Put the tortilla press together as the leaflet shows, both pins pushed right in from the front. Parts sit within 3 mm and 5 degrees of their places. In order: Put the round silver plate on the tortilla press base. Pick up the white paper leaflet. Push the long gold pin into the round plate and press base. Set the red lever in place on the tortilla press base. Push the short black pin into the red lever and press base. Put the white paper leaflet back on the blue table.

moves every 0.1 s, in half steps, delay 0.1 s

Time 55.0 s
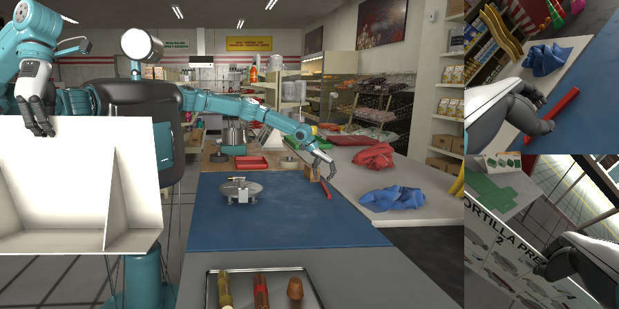C513 R403524410500596528500528404000t515540624i523552625m507552625e346509445 L601609596497600500401497516036t515479624i524428625m506427625e517534629

L515512509
hold
L502504501501500498500
hold
L500500500
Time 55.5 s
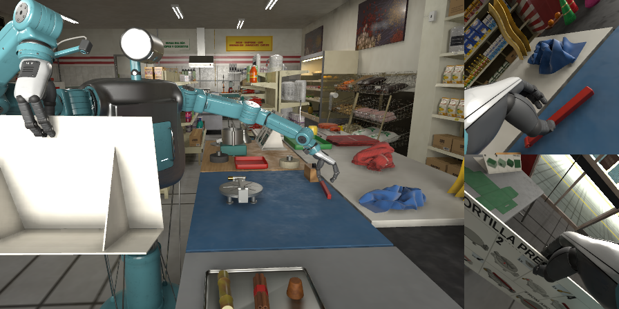C513 R403524410500596528500528404000t515540624i523552625m507552625e346509445 L605612599500600500401500511036t515479624i524428625m506427625e517537626

hold
Rt509536480i496482491
hold
L500504500
L500510500
L498518499
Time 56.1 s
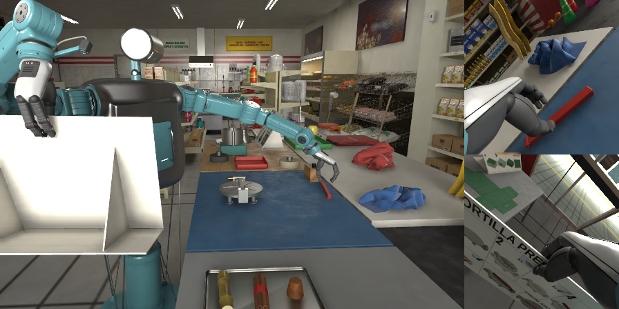C513 R403524410500596528500528404000t515540624i523552625m507552625e346509445 L605612599500600500401500511036t515479624i524428625m506427625e517537626

L498528499
L500534500
L500536500
L500530500
L500520500
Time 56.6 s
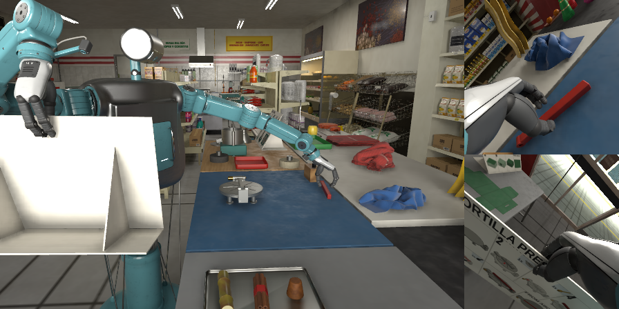C513 R403524410500596528500528404000t515540624i523552625m507552625e346509445 L604619599500600500401500511036t515479624i524428625m506427625e517542621

L500512500
hold
hold
hold
Lt500498500i500502500m500502500
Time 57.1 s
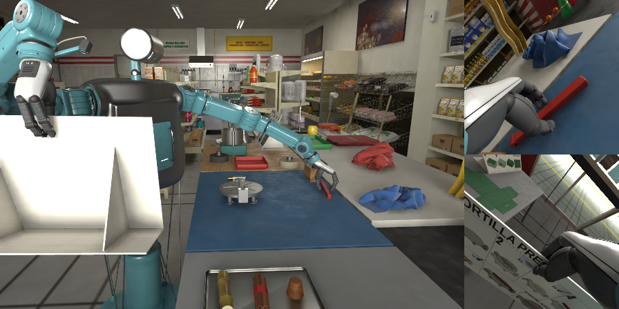C513 R403524410500596528500528404000t515540624i523552625m507552625e346509445 L604622599500600500401500511036t515479624i524428625m506427625e517544619

L500502500t500492500i500508500m500508500
Lt500489500i500511500m500512500
Lt500489500i500511500m500511500
Lt500497499i500502499m500502499
Lt501486495i499507497m500506497
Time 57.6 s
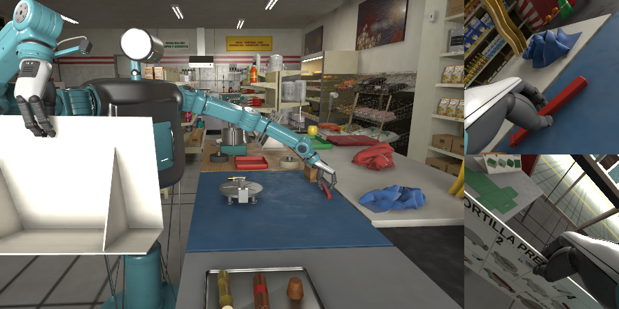C513 R403524410500596528500528404000t515540624i523552625m507552625e346509445 L604622599500600500401500511015t515468624i524439625m506439625e517544619

Lt503473489i498512495m499512494
L500498500t504466483i497517493m499516492
L500490500i497517493m499516492
L502482501t504467484i497519493m499517492
L500474500e504474516
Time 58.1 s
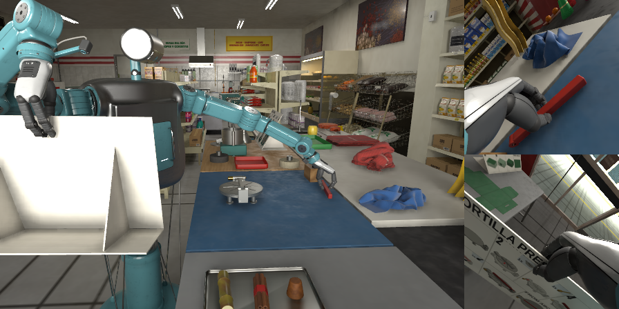C513 R403524410500596528500528404000t515540624i523552625m507552625e346509445 L604621599500600500401500511011t516465623i523439624m506439624e517544619

L499468502t504468484
L499470502t504470485i497517493m500515492
L499478502t503473488i497515494m500514494
L500488500t503475489i498514494m500512494
Lt502476490i499513495
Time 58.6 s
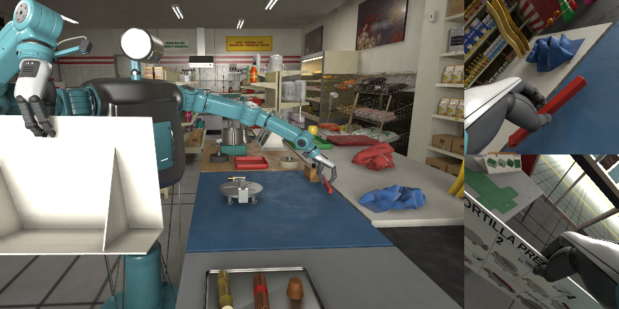C513 R403524410500596528500528404000t515540624i523552625m507552625e345509445 L604615599500600500401500511011t516465623i523440625m506440625e517538624

Lt502478491m499511494
Li498512496m499511495
Lt502479492
Li498511496
Lt502480492m499510495
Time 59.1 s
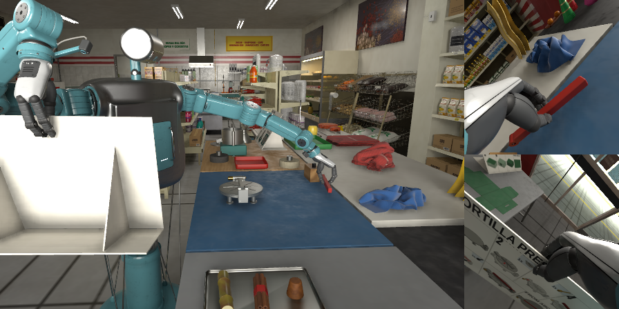C513 R403524410500596528500528404000t515540624i523552625m507552625e345509445 L604615599500600500401500511011t515466623i524440625m507440625e517538624

L498498499500504500500
L494496499500510500500
L486494496501520503500t502478492i498512496m499511495
L474492494501534503500
L464490490500546504500
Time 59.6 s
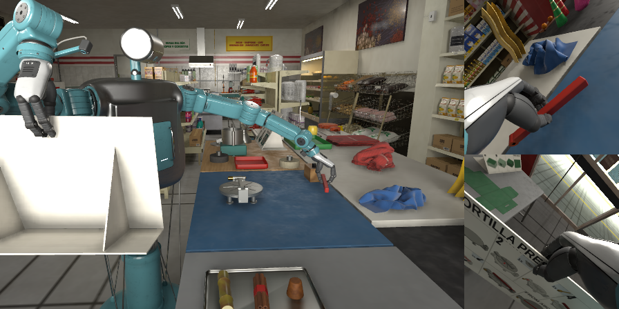C513 R403524410500596528500528404000t515540624i523552625m507552625e345509445 L602614598499600501402499521011t515466623i524440625m506440624e517538626

L453486489501554505500
L446484485501558505500
L443484482502560504500t502479492i497511496m500510496
L439482482502562504500t502480493
L434482482503562506500t502481493i498510496
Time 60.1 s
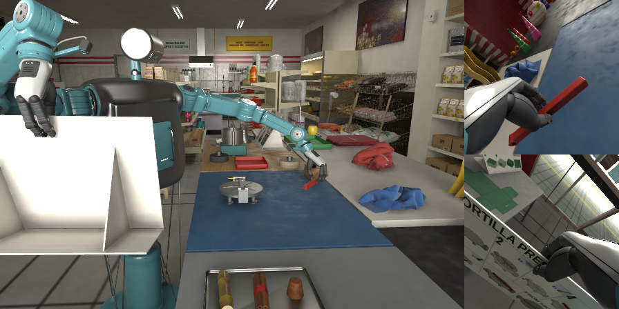C513 R403524410500596528500528404000t515540624i523552625m507552625e345509445 L589611595497600504425495566011t515466624i523440625m507440625e514535637

L432482481504562505500m499509496
L433482479504562505500
L431482480504562505500
L430482482505562503500
L428482481505560503500
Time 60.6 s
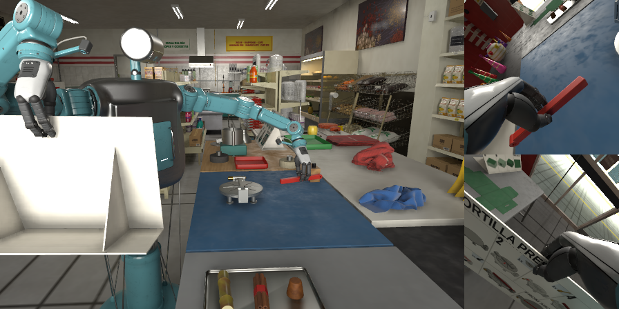C513 R403524410500596528500528404000t515540624i523552625m507552625e345509445 L572606590498600509471490595011t515466624i524440625m506440625e511533643

L426482479505560503500e501486505
L426482479505562503500
L426482479504562500500
L426484479504562500500
L424482478504560500500
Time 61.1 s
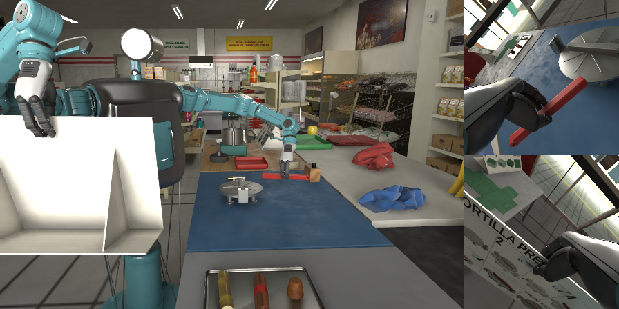C513 R403524410500596528500528404000t515540624i523552625m507552625e345509445 L553602585504599513525486596011t515466624i524440625m506440625e510530645

L424484478505560499500
Rm498479486 L425484481505560499500
L425484481505562499500
L426484479505560499500
L426486479504560498500
